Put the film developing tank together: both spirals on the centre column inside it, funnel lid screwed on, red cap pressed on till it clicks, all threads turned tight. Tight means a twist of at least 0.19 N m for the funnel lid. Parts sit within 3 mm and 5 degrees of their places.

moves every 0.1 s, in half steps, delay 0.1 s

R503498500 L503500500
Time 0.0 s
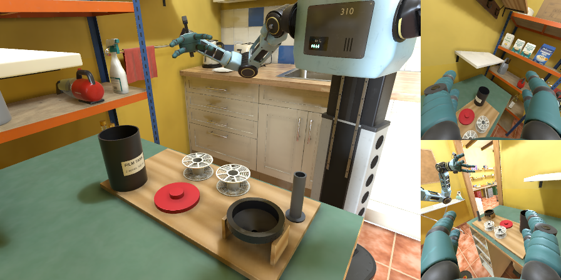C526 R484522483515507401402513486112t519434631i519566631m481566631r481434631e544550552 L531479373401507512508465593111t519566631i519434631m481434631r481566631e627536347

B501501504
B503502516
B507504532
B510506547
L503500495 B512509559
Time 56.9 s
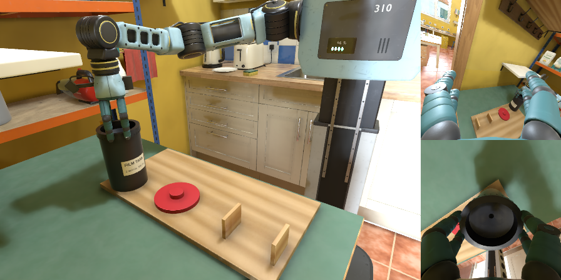C526 R439561399500600500474500597091t519447631i519555631m481555631r481447631e484516461 L577479331406507468467465588111t519566631i519434631m481434631r481566631e674536349

R502512501501534498500
R500500500500498500500
hold
hold
hold
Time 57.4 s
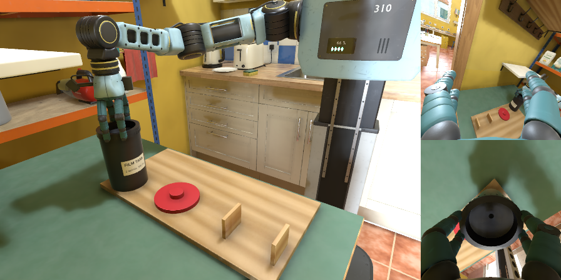C526 R439561399500600500480500598091t519447631i519555631m481555631r481447631e484516461 L577479330406507468467464588111t519566631i519434631m481434631r481566631e674536349

hold
Rt499528500i500456497m500455497r500544496
R503496502t500512501i500481502m500481502r500519501
R503480502t500499500i500501500m500501500r500499500
R503462502t500497500i500503500m500503500r500497500
R502446501t500496500i500504500m500504500r500495500
R503444502t500490500i500509500m500509500r500490500
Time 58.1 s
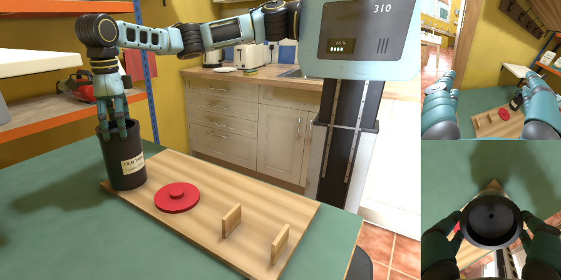C526 R439557399500600500479500598098t519444631i519558631m481559631r481443631e484515461 L576479331406507468467465588111t519566631i519434631m481434631r481566631e674536349

R504460501i500507500m500506500r500492500
Rt499494500i500504500r500495500
R502492501t499499500
Ri500499500
hold
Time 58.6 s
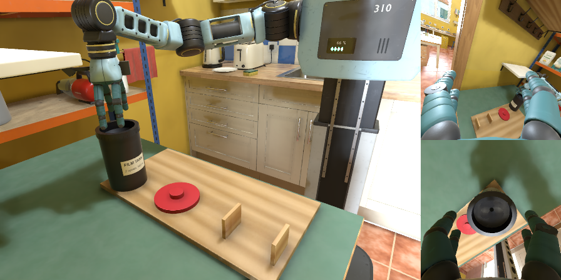C526 R439552399500600500479500598112t519435631i519565631m481565631r481436631e484514460 L577479330406507468467465588111t519566631i519434631m481434631r481566631e674536349

hold
R522492501500486500500t500506500i500495500m500494500r500506500
R544490497500472500500t500512500i500488500m500488500r500512500
R575494495500464500500t500512500m500488500
R599502492500462500500t500512500i500489500m500488500r500511500
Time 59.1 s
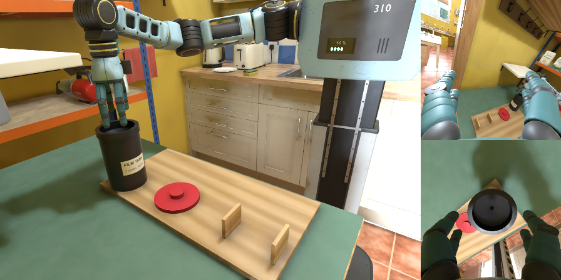C526 R443551399499600500471500596097t518444631i519557632m481557631r481443632e483514462 L577479331406507468467465588111t519566631i519434631m481434631r481566631e674536349

R616510485500460500500t500512500i500490500m500489500r500511500
R622516477501458498500t500512500i500489500m500488500r500511500e502510518
R614520461500454497500t500512500i500489500m500488500r500511500e502512494
R600522446501452496500t500512500i500490500m500489500r500511500e503514468
R580528432500452497500t500512500i500489500m500488500r500511500
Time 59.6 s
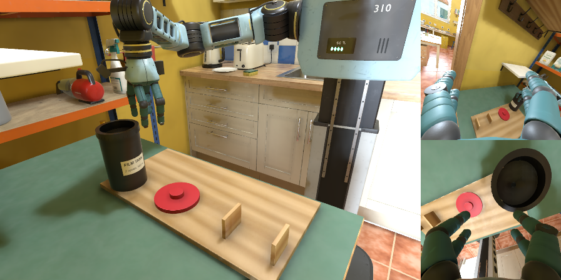C526 R464553394499600500445499584064t518462631i519542632m481541631r481458632e484516465 L577479331406507468467465588111t519566631i519434631m481434631r481566631e674536349

R562534424500454497500t500510500i500489500m500488500r500511500
R546558429501462498500t500505500i500489500m500490500r500511500
R533582440500474500500t500504500i500495500m500495500r500505500
R522606462t500502500i500494500m500496500r500505500
R512616479497494500500t500507499i500491498m500491498r500509498
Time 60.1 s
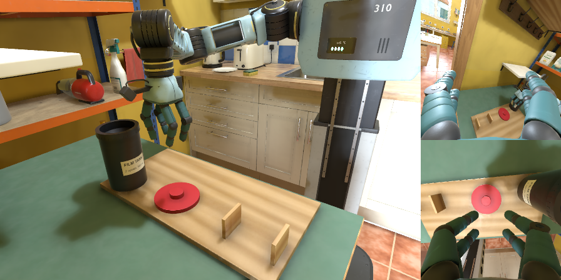C526 R474564380500600501425500566040t518473631i519529632m481528631r481471632e486522454 L577479330406507468467464588111t519566631i519434631m481434631r481566631e674536349

R507614493t500501499i500498499m500498499r500502499
R503606500t500499500i500499500r500501500
R502594501
R500580503e507520497
R500554503m500501501
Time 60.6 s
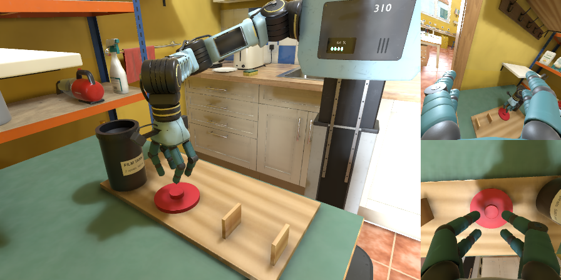C526 R475585378500600500424500565035t518474631i519526631m481525630r481474631e488529454 L577479331406507468467465588111t519566631i519434631m481434631r481566631e674536349

hold
hold
hold
hold
hold
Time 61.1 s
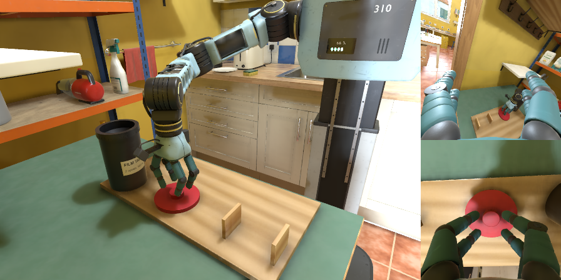C526 R475591378500600500424500565036t518474631i519526631m481526631r481474631e488529454 L577479330406507468467465588111t519566631i519434631m481434631r481566631e674536349

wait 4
R502510501
R502522501
R502528501
R500526503
R500518503
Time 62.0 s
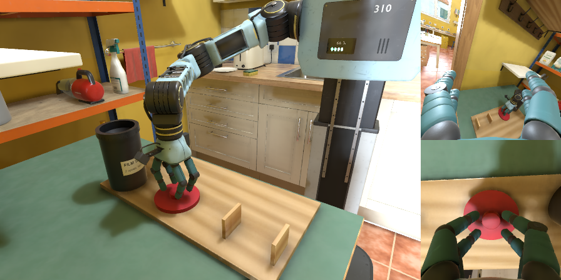C526 R475594378500600500424500565036t518474631i519526631m481526631r481474631e489531453 L577479330406507468467465588111t519566631i519434631m481434631r481566631e674536349

hold
hold
hold
hold
Rt500512500i500487500m500487500r500513500
hold
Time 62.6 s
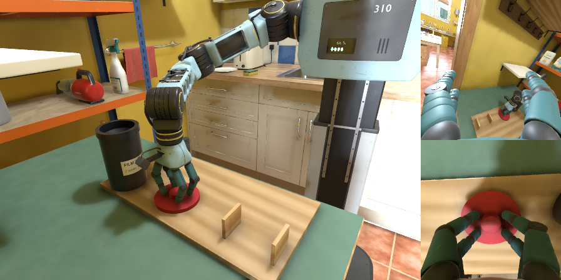C526 R475596378500600500424500565032t518476631i519524632m481525632r481476632e489531453 L577479331406507468467465588111t519566631i519434631m481434631r481566631e674536349

Rt500512500i500488500m500487500r500512500
Rt500504499i500493498m500492498r500507498
Rt500508496i500487494m500488494r500513494
Rt500512494i500480490m500482491r500519490
R502488501500496500500t500509496i500485493m500487494r500514493
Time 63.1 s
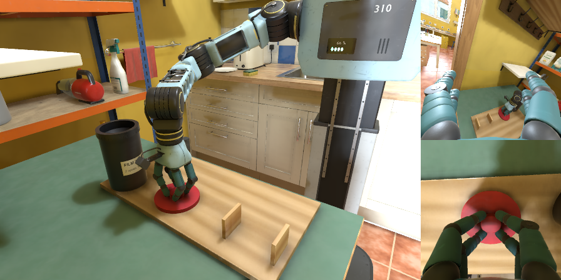C526 R475596378500600500424500565010t519487630i519513630m481513630r481487630e489531453 L577479330406507468467465588111t519566631i519434631m481434631r481566631e674536349

R502468501500490500500t500507497m500489495r500513494
R502444501500480500500
R502422501500472500500
R502404501500464500500
R502388501502460501500t499508497i500485493m500487494r500515493
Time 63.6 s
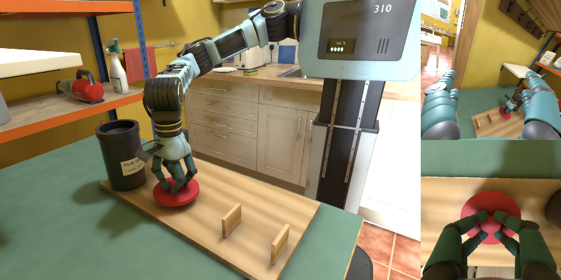C526 R475587378500600500417500556010t519487629i519513630m481513630r481487630e488528454 L577479331406507468467465588111t519566631i519434631m481434631r481566631e674536349

R500378503502456501500t499509496i500482492m500485493r500517492
R500374503502454501500t499511496i500480491m500483492r500519491
R495378507501452498500
R486386512501452498500
R472402519501452498500e492460497
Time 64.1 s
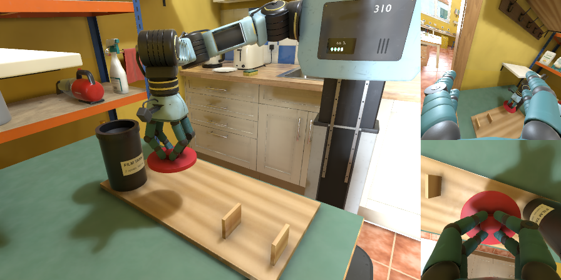C526 R475564378500600500404500529008t519488630i519512630m481513630r481488630e486520454 L577479330406507468467465588111t519566631i519434631m481434631r481566631e674536349

R455420529500452500500e491460506
R435442540500452500500
R418462550500452500500
R408476557502452501500
R404486559502454501500
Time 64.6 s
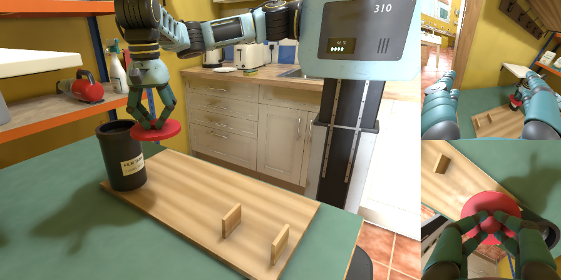C526 R463551385500600500400500496008t519488630i519512630m481513630r481488630e484514457 L577479331406507468467465588111t519566631i519434631m481434631r481566631e674536349

R407492559502460501500
R413496553499466502500
R424498549499472502500
R434502541499474502500
R448506534500476503500
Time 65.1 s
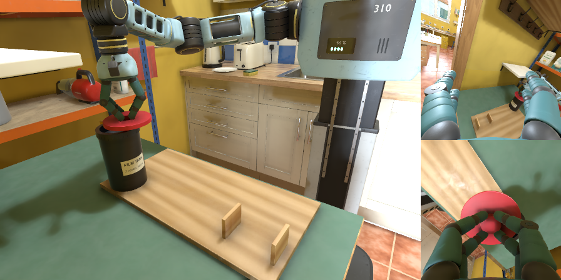C526 R445550395501600500404500471008t519488630i519512630m481513630r481488630e483512460 L577479331406507468467465588111t519566631i519434631m481434631r481566631e674536349

R463512525500478503500
R476514517500484503500
R489510509502490501500t500506498i500487494m500490496r500513495
hold
hold
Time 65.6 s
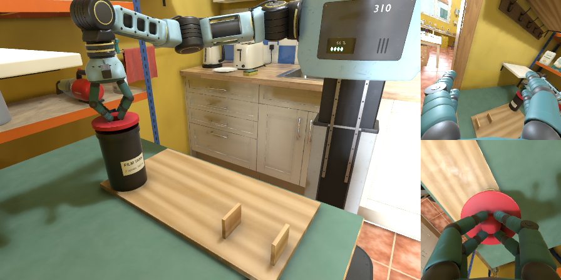C526 R438552399500600500409500459009t519487630i519513630m481513630r481487630e483512460 L577479331406507468467465588111t519566631i519434631m481434631r481566631e674536349

Rt499506497
hold
hold
hold
hold
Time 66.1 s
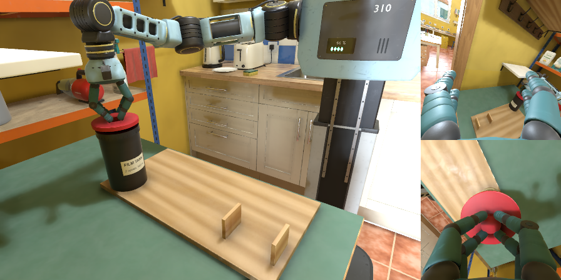C526 R439552399500600500409500459009t519487629i519512630m481513630r481487630e483512460 L577479331406507468467465588111t519566631i519434631m481434631r481566631e674536349

R504496501
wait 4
R503502502497500500500
R505506503
R505510503
R503510502
R502512501
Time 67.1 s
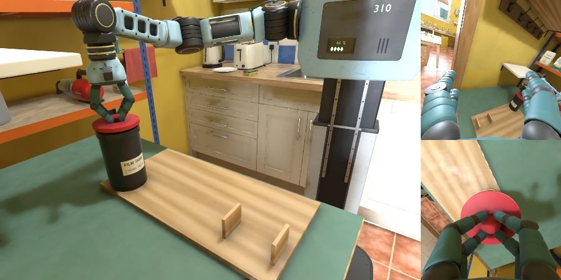C526 R439553399500600499409499459009t519487629i519512630m481513630r481487630e483512461 L577479331406507468467465588111t519566631i519434631m481434631r481566631e674536349

R502512501
R503514502
R503514502
R503514502
R503514502
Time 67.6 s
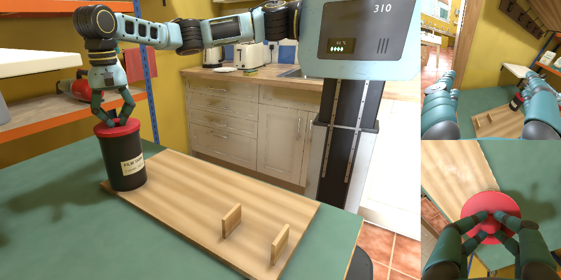C526 R439556399500600499409499459009t519487629i519513630m481513630r481488630e483513461 L577479331406507468467465588111t519566631i519434631m481434631r481566631e674536349

R502518501t499508497i501484493m501488495r501515493
R502522501t499509497i501482492m501485494r501517492
Rt500510496i501480490m501483492r501519490
Rt500510496m500481491r500518491
hold
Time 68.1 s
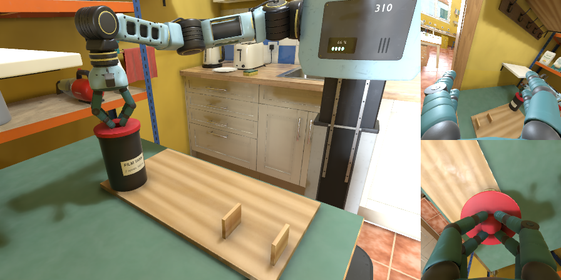C526 R439556399499600499409498459008t519488629i519513630m481513629r481488629e483514461 L577479331406507468467465588111t519566631i519434631m481434631r481566631e674536349

Ri500481491
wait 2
R502508501t500505498i500490496m500491496r500509496
R502494501t500499500i500499500m500499500r500499500
R503476502t500498500i500502500m500502500r500498500
R507454505t500496500i500504500m500504500r500496500
R519434511494500508500t500489500i500512500m500511500r500490500e496478529
R535424520490500517500t499476501i500524500m500524501r500476501e499478563
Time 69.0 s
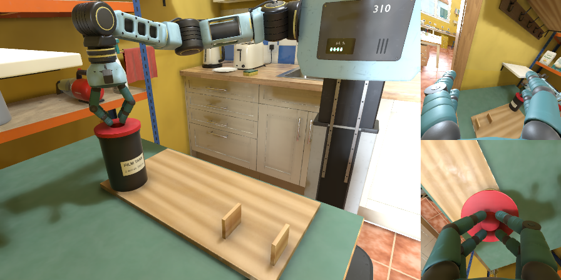C526 R439551399499600499409498459018t519483629i519517630m481517630r481483629e483512462 L576479330406507468467465588111t519566631i519434631m481434631r481566631e674536349

R548430529482500529500t499479501i500521501m500521501r500479501e502476597
R558438536477500535500t499486501r500485501
R561448539476500537500
R562456537478500534500
R549470525485500524500r500498500
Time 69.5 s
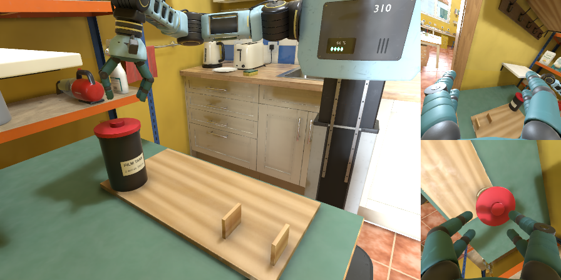C526 R449539406476596485412472461059t518462631i519538631m481537631r481463631e485507484 L577479331406507468467465588111t519566631i519434631m481434631r481566631e674536349

hold
hold
R504498501
hold
hold
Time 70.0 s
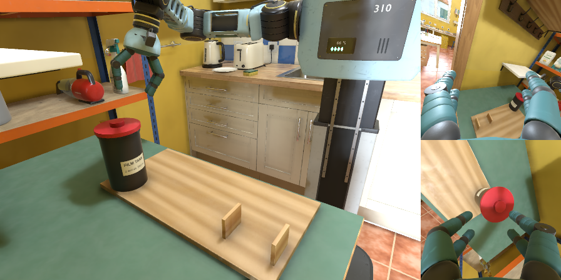C526 R452537407470594482414466462060t518462631i519538631m481538631r481462631e487505489 L577479330406507468467465588111t519566631i519434631m481434631r481566631e674536349

hold
hold
hold
hold
hold
